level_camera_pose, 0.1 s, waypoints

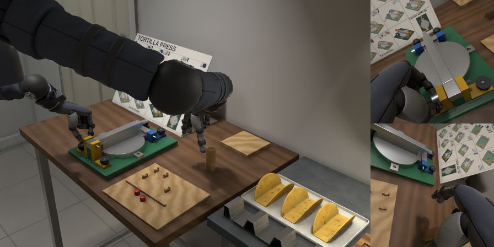R 28 568 1013, 0 100 0, -37 0 93, 96, tips 15 -12 123, 24 106 124, 6 106 125, -10 40 67, -21 39 60. L -309 620 1108, 16 98 -15, -70 0 -72, 4, tips 16 -34 124, 16 -60 125, 6 -45 63, -10 -43 56, -22 -42 51. Base. Camera 699, 0 46 89, 100 0 0
R507642503500600500463500593096t500500500i500500500m500500500r500500500l500500500 L423655527516598485430500428004t500500500i500500500m500500500r500500500l500500500 B500500500

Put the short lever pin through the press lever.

R504642501500600499462501593094t500510501i500491502m500495500 L423655527516597484430500429000t503484494i503517493
